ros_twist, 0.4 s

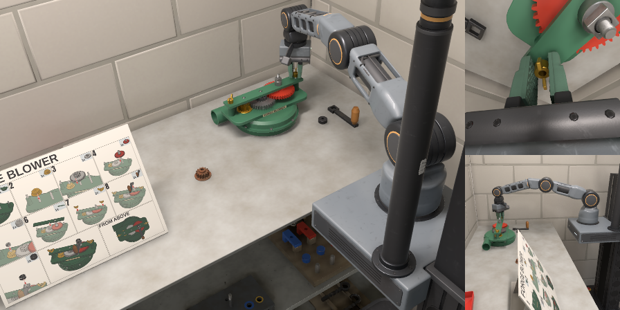R 683 -129 135, 0 -1 -100, 67 74 -1, 17. Base. Camera -552 786 1015, 69 -37 -62, -52 -85 -7

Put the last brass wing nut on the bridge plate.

twist: {linear: {x: -0.001, y: -0.001, z: -0.007}, angular: {x: 0.00, y: -0.01, z: -0.24}}
gripper: {position: 0.000}
cmd_vel: {linear: {x: 0.000, y: 0.000}, angular: {z: 0.000}}
